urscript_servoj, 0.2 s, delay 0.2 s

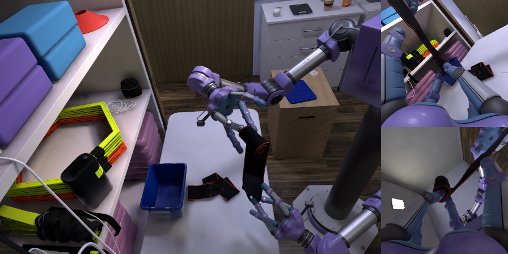R joints 54 14 74 139 -127 -108, 683 -125 547, 0 97 -22, -99 -4 -16, 1, tips 0 -10 182, 116 0 177, 1 10 184, -116 0 177. L joints 32 -4 51 126 -92 17, 708 -44 239, 21 -96 17, -98 -21 0, 0, tips 0 9 183, 121 0 174, 0 -10 184, -122 0 174. Camera 1078 303 1140, -30 -66 -69, -83 54 -15
servoj([0.9359, 0.2487, 1.2860, 2.4209, -2.2245, -1.8772]) # right
rq_move(253) # right
set_thumb([0.000, -0.010, 0.182]) # right
set_index([0.116, 0.000, 0.177]) # right
set_middle([0.001, 0.010, 0.184]) # right
set_ring([-0.116, 0.000, 0.177]) # right
servoj([0.5539, -0.0690, 0.8830, 2.2010, -1.6074, 0.2971]) # left
rq_move(255) # left
set_thumb([0.000, 0.009, 0.183]) # left
set_index([0.121, 0.000, 0.174]) # left
set_middle([0.000, -0.010, 0.184]) # left
set_ring([-0.122, 0.000, 0.174]) # left

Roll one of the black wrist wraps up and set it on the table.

rq_move(255) # right
set_thumb([0.000, 0.002, 0.174]) # right
set_middle([0.000, -0.010, 0.174]) # right
rq_move(224) # left
set_thumb([0.000, 0.024, 0.179]) # left
set_index([0.146, 0.000, 0.157]) # left
set_middle([0.000, -0.023, 0.179]) # left
set_ring([-0.145, 0.000, 0.158]) # left
